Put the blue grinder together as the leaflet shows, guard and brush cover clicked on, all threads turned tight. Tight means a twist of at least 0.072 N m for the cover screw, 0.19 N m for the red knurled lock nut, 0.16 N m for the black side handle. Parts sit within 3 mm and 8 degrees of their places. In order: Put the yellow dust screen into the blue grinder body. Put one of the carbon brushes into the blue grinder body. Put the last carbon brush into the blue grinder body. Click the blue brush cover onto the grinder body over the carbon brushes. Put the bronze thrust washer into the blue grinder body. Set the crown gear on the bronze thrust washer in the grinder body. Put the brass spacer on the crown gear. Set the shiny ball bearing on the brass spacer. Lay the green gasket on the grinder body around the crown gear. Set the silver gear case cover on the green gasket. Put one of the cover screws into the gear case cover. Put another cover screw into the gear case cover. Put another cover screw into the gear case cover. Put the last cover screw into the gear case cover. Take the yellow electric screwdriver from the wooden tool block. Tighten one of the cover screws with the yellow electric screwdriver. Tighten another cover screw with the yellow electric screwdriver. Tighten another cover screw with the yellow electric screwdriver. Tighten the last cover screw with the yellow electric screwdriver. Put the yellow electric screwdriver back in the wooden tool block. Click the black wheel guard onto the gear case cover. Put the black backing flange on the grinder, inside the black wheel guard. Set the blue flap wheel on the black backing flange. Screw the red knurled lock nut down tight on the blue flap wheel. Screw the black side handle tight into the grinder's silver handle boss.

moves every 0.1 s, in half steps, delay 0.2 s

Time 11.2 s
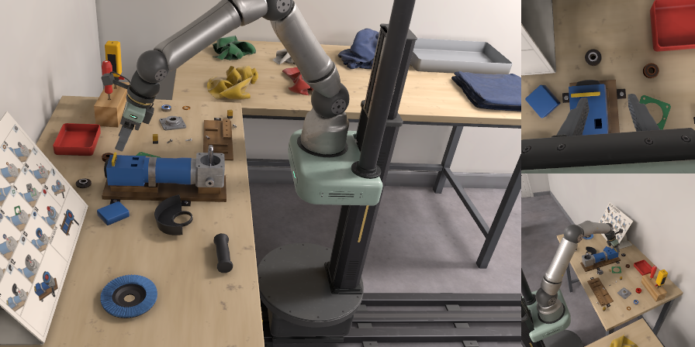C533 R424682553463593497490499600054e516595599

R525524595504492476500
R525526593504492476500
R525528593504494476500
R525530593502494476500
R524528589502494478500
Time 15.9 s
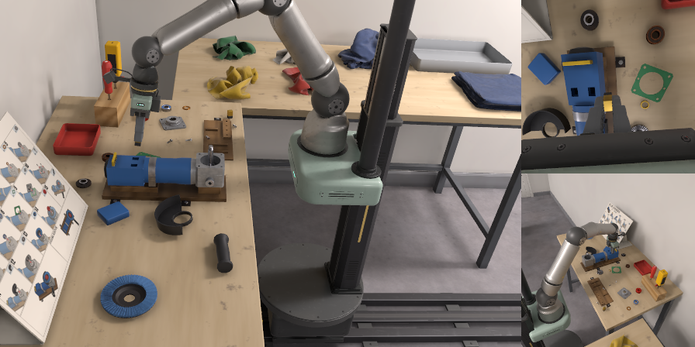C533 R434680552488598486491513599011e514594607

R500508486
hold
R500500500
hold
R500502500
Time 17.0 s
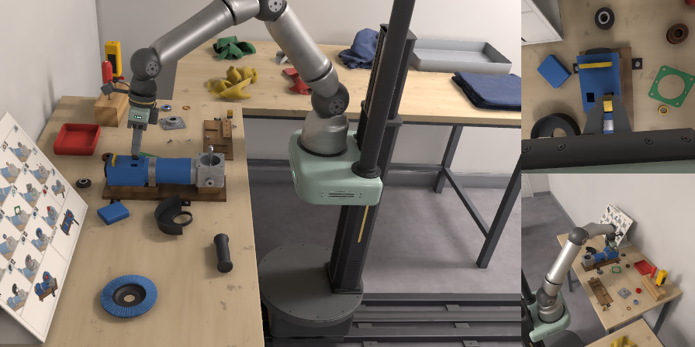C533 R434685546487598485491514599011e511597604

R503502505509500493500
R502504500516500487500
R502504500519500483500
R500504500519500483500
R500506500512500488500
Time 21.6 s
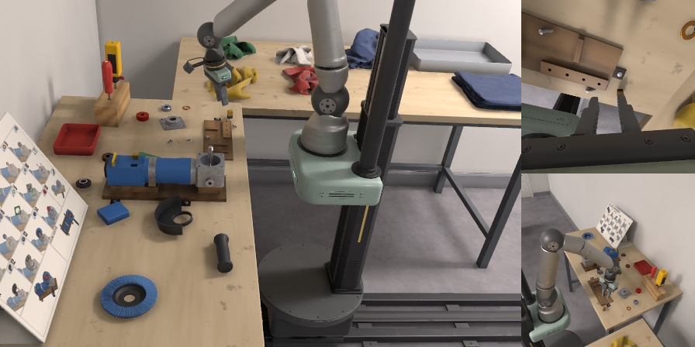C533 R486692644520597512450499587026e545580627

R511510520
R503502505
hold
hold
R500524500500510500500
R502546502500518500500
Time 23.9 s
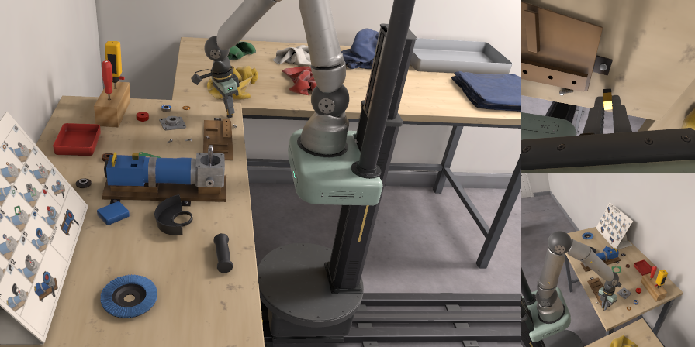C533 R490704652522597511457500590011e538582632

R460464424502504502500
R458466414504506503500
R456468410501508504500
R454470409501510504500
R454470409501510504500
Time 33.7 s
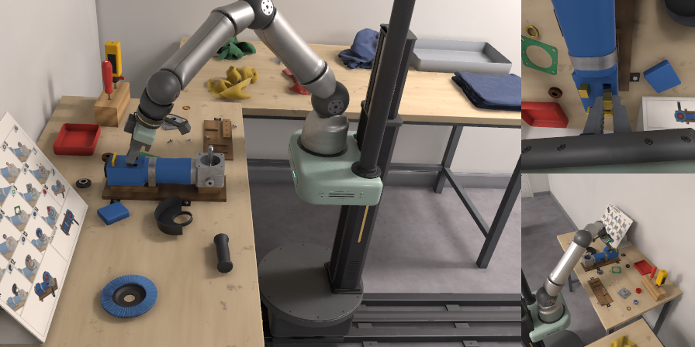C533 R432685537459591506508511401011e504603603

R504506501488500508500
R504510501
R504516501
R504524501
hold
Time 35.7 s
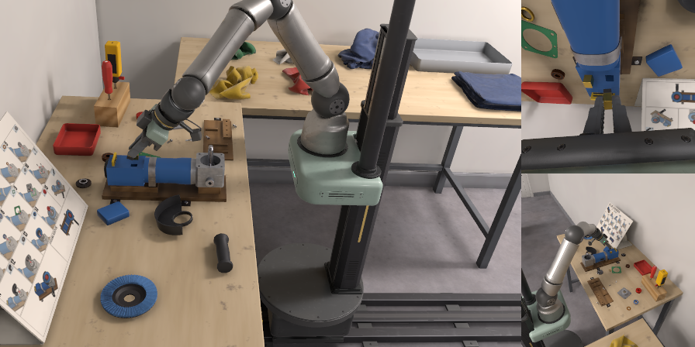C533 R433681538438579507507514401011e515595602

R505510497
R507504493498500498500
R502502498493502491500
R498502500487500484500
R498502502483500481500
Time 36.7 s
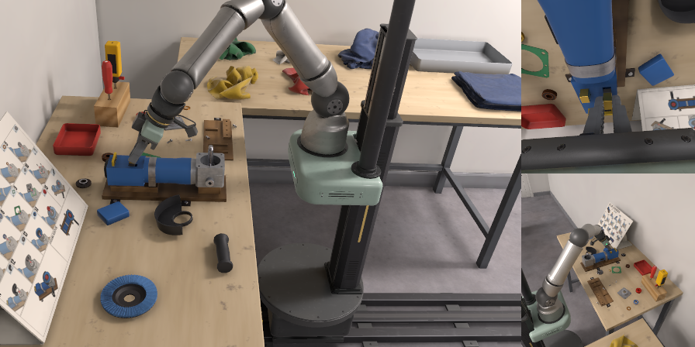C533 R433685538452587496508500400011e510597607

R496524501
hold
hold
R498508500
R500492500502500498500
R500482500507500507500
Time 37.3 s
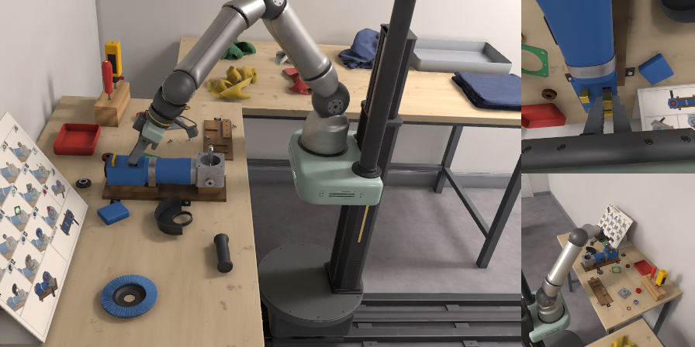C533 R433685538450587496508500400011e510597607

R500476500513500516500
R498476500517500519500
R498478500517500519500
R500488500510500512500
R500496500
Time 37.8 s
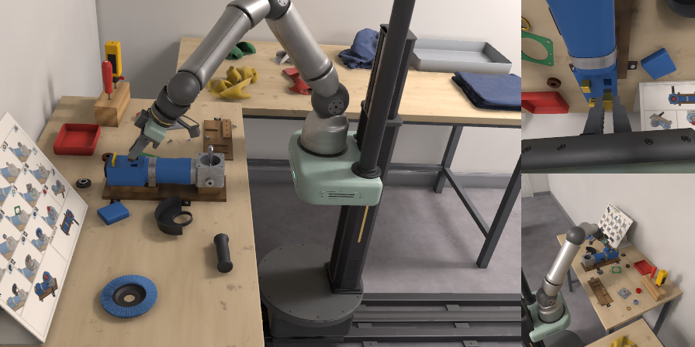C533 R433681538443582503507509401011e514595604

hold
hold
R500514500e490506500
R500528500
R500528500
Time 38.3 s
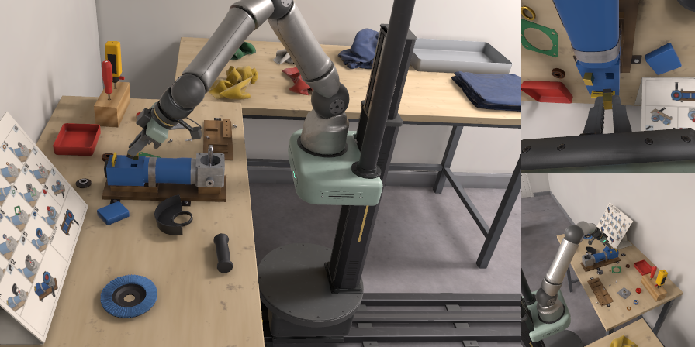C533 R433679538439579507507514401011e515595602

R500516498
R505508497
R507504495
R505502497493500493500
R500502500487500484500
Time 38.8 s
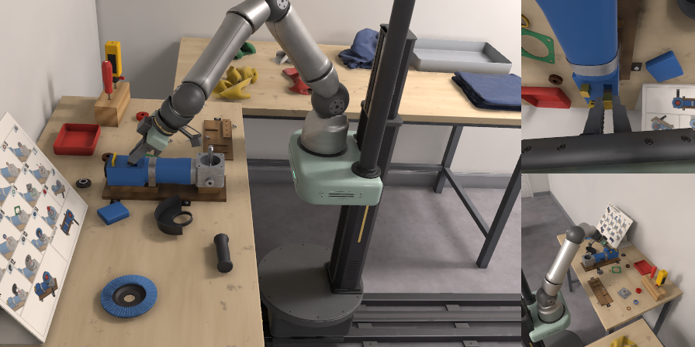C533 R433685537439579507507514401011e513597601

R496502499483500481500
R496504501485500481500
R496506499490500488500
R496508499
R498514500
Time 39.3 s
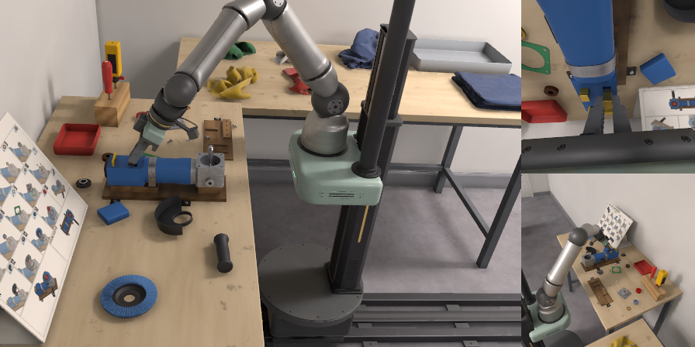C533 R433685538450586498508502400011e510597606

R496522499
hold
hold
R498508500
R500494500502500498500
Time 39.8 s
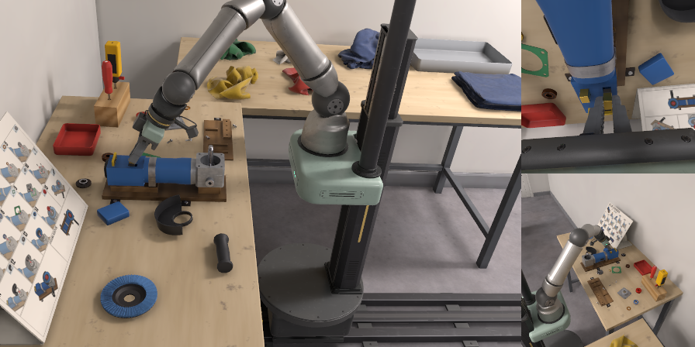C533 R433685538450586496508500400011e510597607

R500482500507500507500
R500474500513500516500
R498476500517500519500
R498478500515500519500
R500486500510500512500
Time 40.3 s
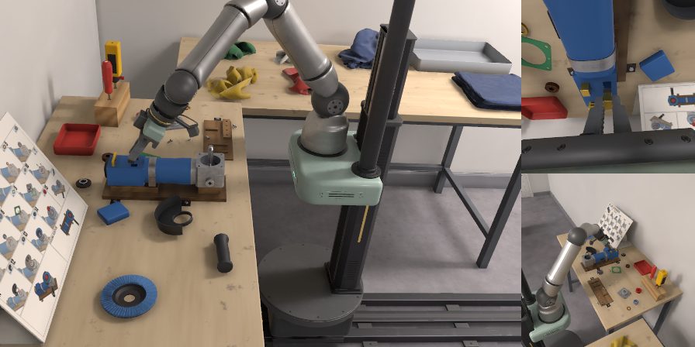C533 R433682538446584501508506400011e513596605

R500496500
hold
hold
R502496500499502492500
R502492500501502484500
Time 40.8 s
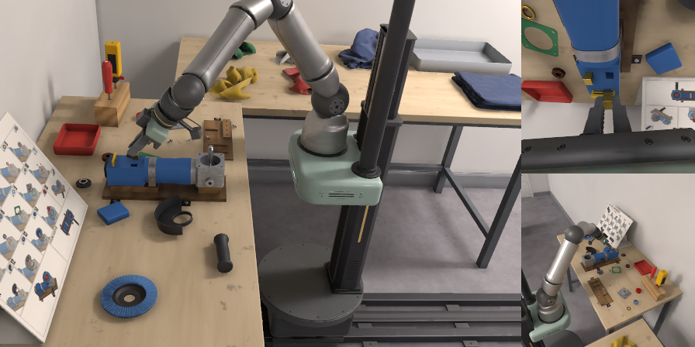C533 R433679538439579507507514401011e515595602

R500496502502504476500
R502502500501504470500
R502508500500502474500
R502512500501502482500
R502508498502502490500
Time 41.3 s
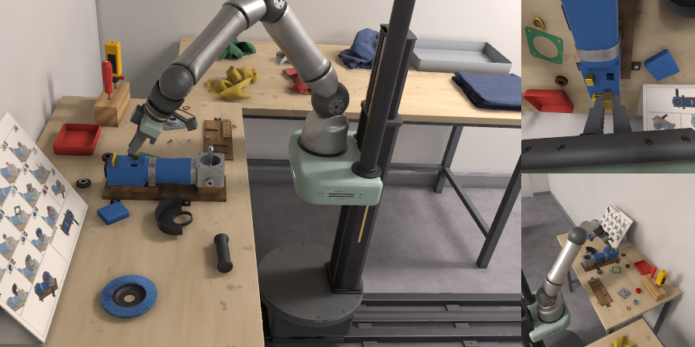C533 R433678538453588509507514401011e510598603

hold
hold
hold
R500516502
R500528502
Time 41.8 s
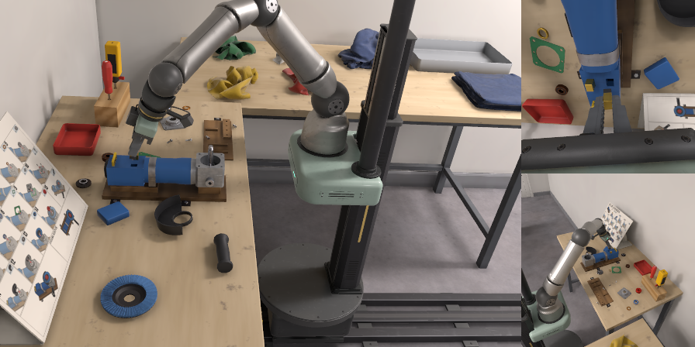C533 R434680538461592510507514401011e507601603

R500526500
R500516498
R503508496
R507504495498500498500
R505504497493500491500
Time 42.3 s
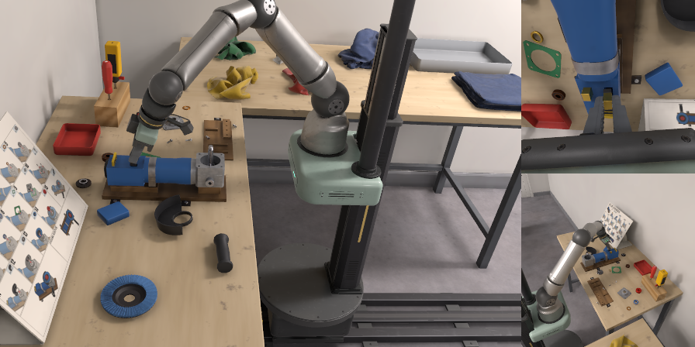C533 R434685538461592510507514401011e506602602

R500502500486500486500
R498504500483500481500
R498504500485500481500
R498504500490500488500
R498508502496500497500
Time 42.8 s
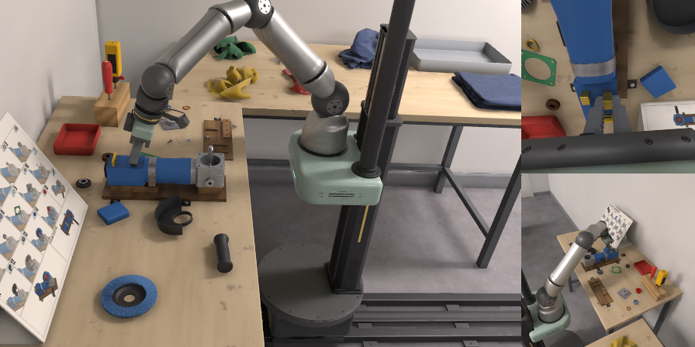C533 R434686538473596501508503400011e503604606

R498514502
R498516502
hold
R500502500
hold
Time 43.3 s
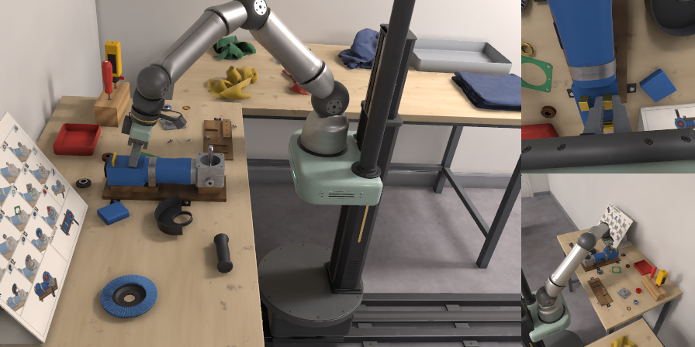C533 R433689538476597498508500400011e501605608

hold
R500502500500500500510
R500502500500500500508
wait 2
R500498500
R500494500
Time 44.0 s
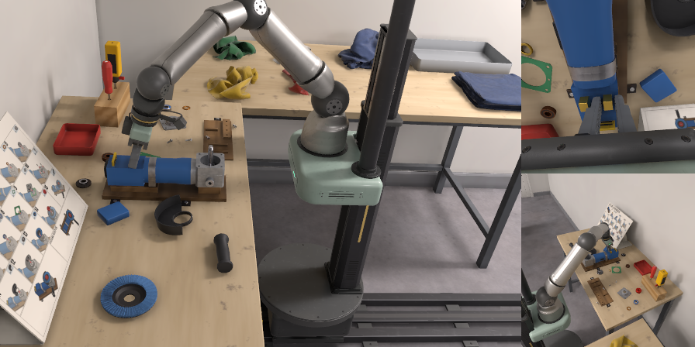C533 R433689538475597498508500400019e501605608

R502480500
R502460500
R502460500
R502482500
hold
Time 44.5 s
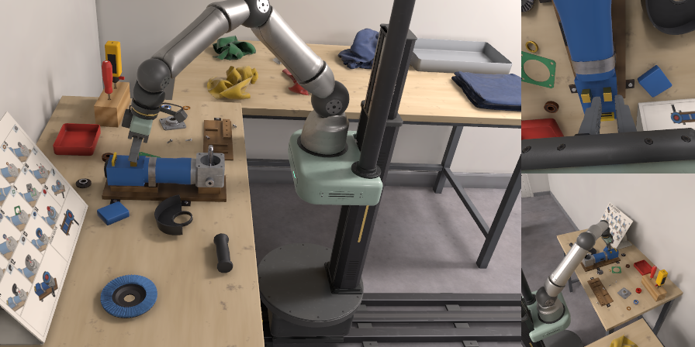C533 R434683538475597498508500400019e502604608

hold
R499480496498506498500
R496462489497516495500
R490462466493530491500
R483478442492544487540
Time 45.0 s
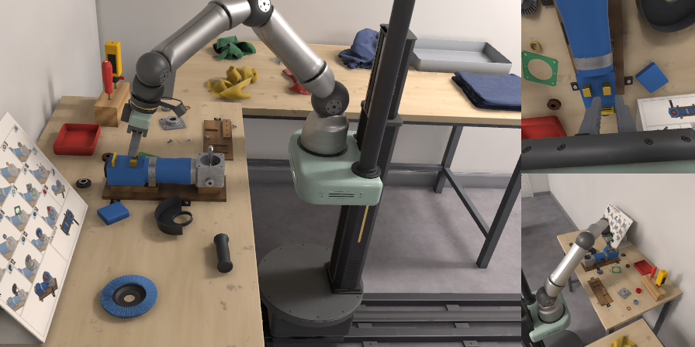C533 R434679537476597498504499400019e503603608

R482514438492552485540
R483544442492554485540
R484562449494554485521
R486568451496552485500
R487568455498550488500
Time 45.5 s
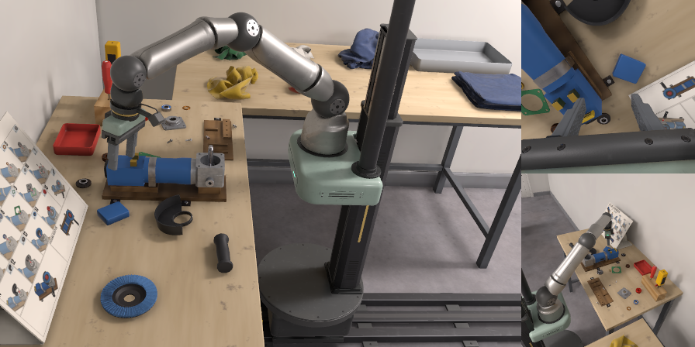C533 R429681523489599499459495409075e496616593

R489568458500544490500
R492554466499530492500
R492536476499516496500
R496516489
R499506496
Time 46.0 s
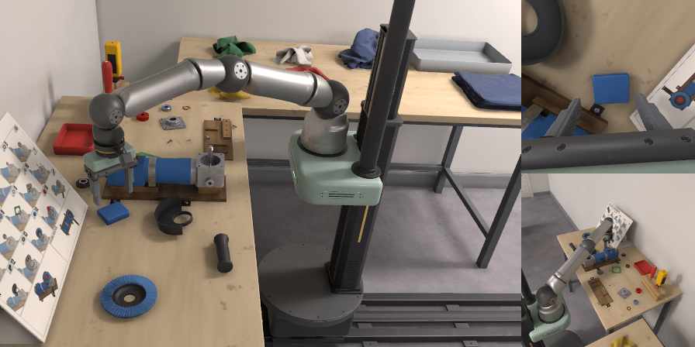C533 R426698512500600500427500431075e491638576

hold
R500500500
R500504500
R498520502
R498538502
R500536502
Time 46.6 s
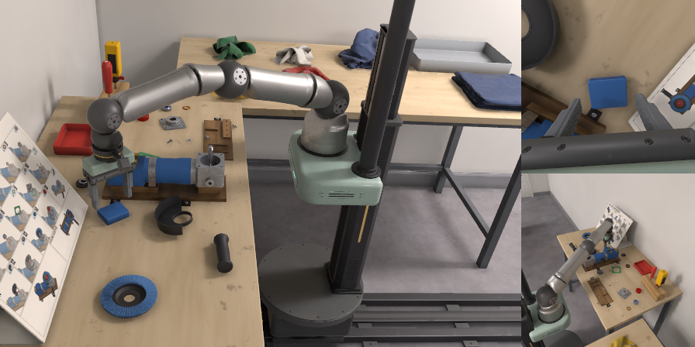C533 R426699511500600500427500432075e491642574

R500528500
R500522500
R500520500
R500510500
R500504500
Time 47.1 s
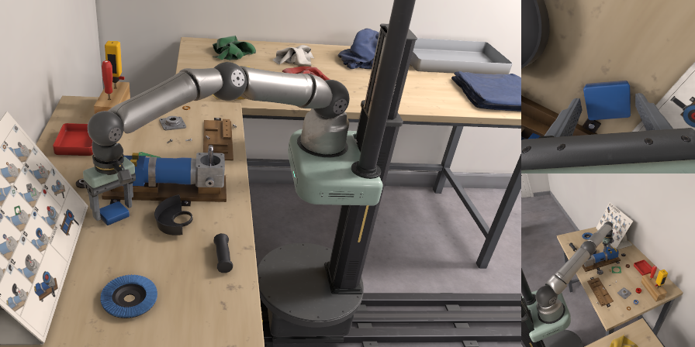C533 R426708511500600500427500432075e490643575

R500500500500500500460
R500500500500500500460
R500500500500500500460
R500500500500500500490
R500500500500500500490
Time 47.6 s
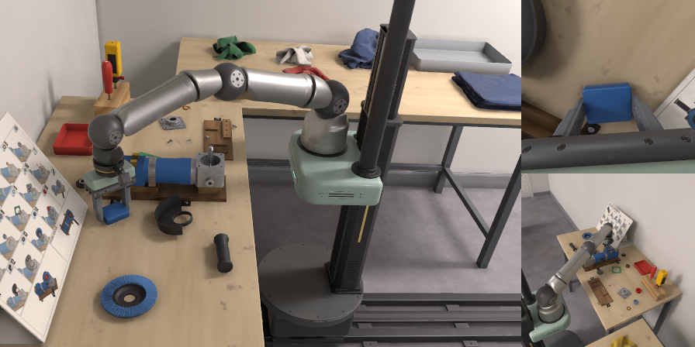C533 R426709511500600500427500432061e489644575

R500500500500500500490
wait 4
R500488500
R500474500
R501454506500490500500
R504438515502478500500
R506424525502464500500
R508422534500452500500e501448541
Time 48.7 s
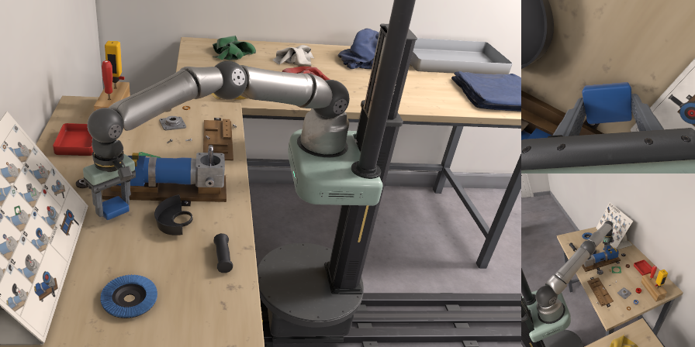C533 R426704511500600500429500430061e490641575

R510426546500446500500
R513434555500446500500
R516444563500446498500
R516456574500446498500
R517482578500452500500
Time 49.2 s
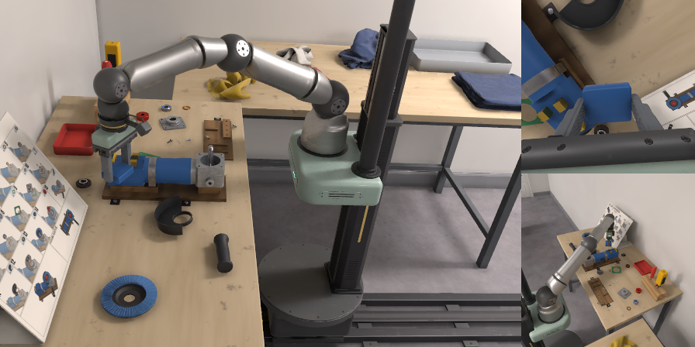C533 R428684522499600500466500406061e492626588

R518504572500460500500
R512520549500474498500
R506526525500490498500
R501520508500498500500
hold
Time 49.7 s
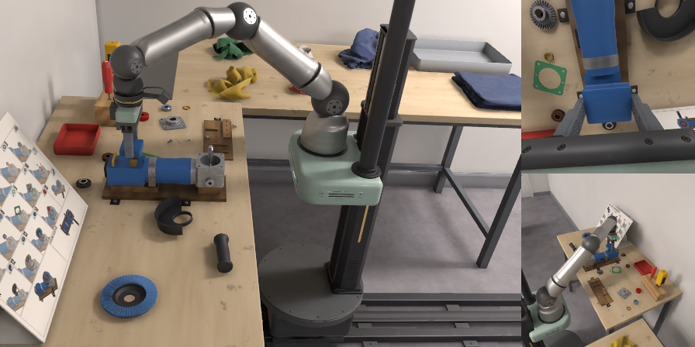C533 R433680541500600500507500400061e494613607

R500500498500500500500
hold
R500502500
R500514500
R498528500500500498500
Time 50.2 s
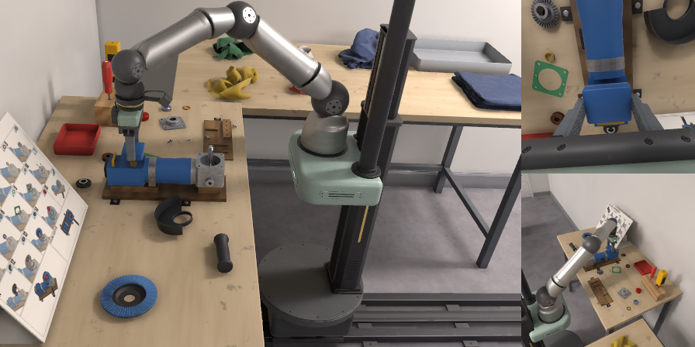C533 R433683542500600500508500400061e494613608

R498528500
R500518500
R502510500
R500508500
hold
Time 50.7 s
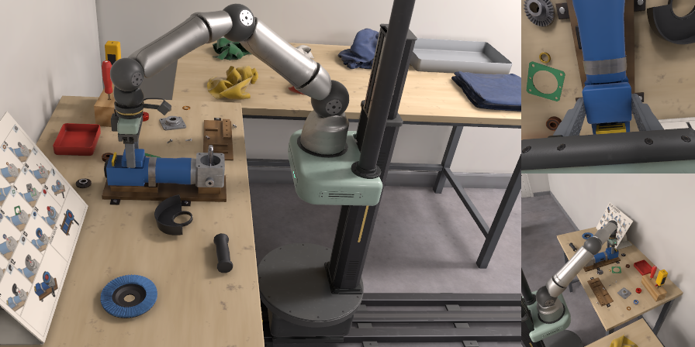C533 R433688542501600500508500400061e493614608

hold
R500512500
R500518500
R500524500
R498526500
R498530500
R498534500
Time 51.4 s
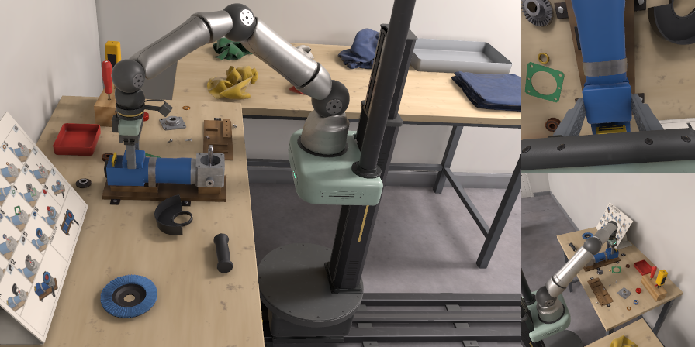C533 R433689542500600500508500400061e493614608

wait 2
R500518500
R500504500
R500498500
R500494500
hold
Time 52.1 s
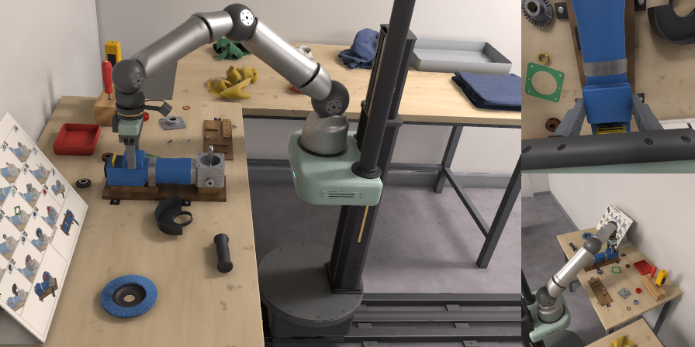C533 R433689542500600500508500400061e493614608

hold
R500494500500500498510
R500494500500500498509
hold
R500502500500500500500
R500502500
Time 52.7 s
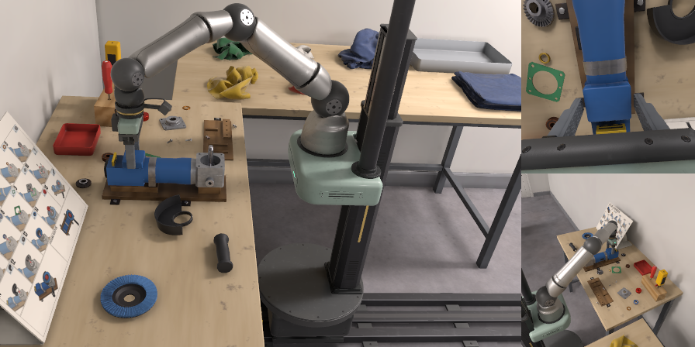C533 R433688542501600500508500400070e493614608

R500498500
R500484500
R500458500
R502456500
R502478500
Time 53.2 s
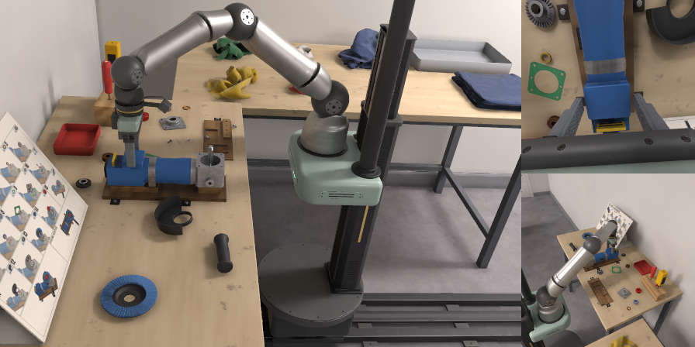C533 R433685542501600500508500400070e493614608

hold
hold
hold
R502500523
R508498548500502500500
R512496575500506500500e518468560
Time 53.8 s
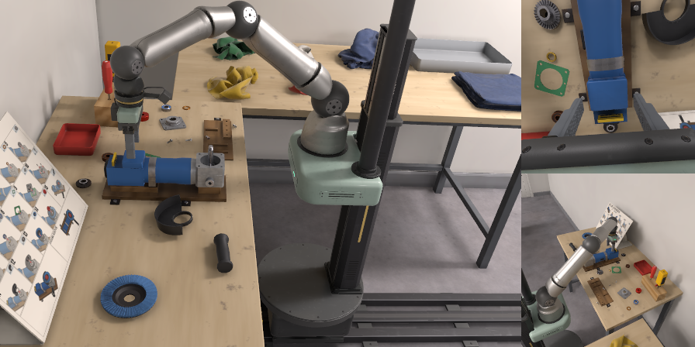C533 R433680542501600500508500400070e494612608

R515500592500508500469
R515504602500510500500
R517508602500512500500
R515510602500514498500
R515510602500514498500
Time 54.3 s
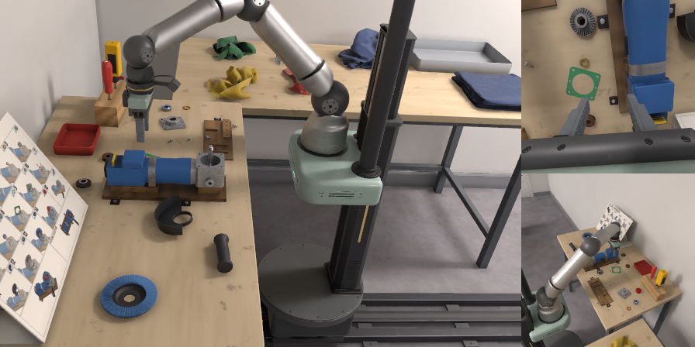C533 R436680563500600500502500400039e501603623

R518512600500514500500
R517512602502514500500
R515514602502516500500
R514516600500516500500
R516516600500516500500
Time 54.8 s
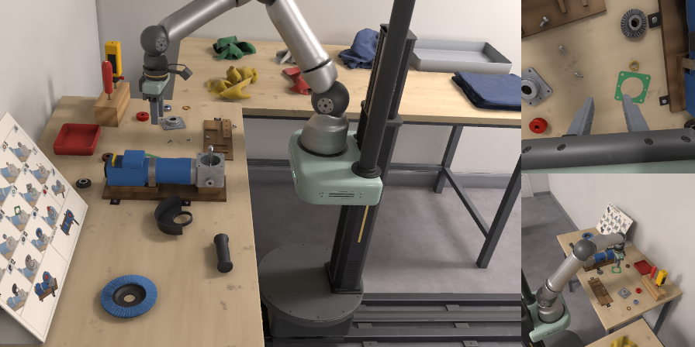C533 R441684592501600500488500401039e513595637

R516516600500516500500
R516516600500514500500
R515518602500514500500
R516520600502514500500
R516522600502514500500
